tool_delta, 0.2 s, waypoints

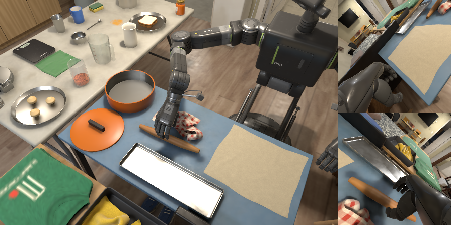R 5 852 632, 0 100 0, -47 0 -88, 56, tips 15 11 124, 21 82 125, 4 83 125, -12 83 122, -27 85 109. L 595 837 482, 0 100 0, 78 0 62, 44, tips 15 -17 124, 21 -76 125, 4 -77 125, -12 -77 122, -27 -79 109. Base. Camera 1691, 0 76 65, 100 0 0

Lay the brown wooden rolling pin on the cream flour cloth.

R500500527500500500501t500500500i500501500m500500500r500501500l500500500 L500500500500500500501t500500500i500500500m500500500r500500500l500500500 B500500500
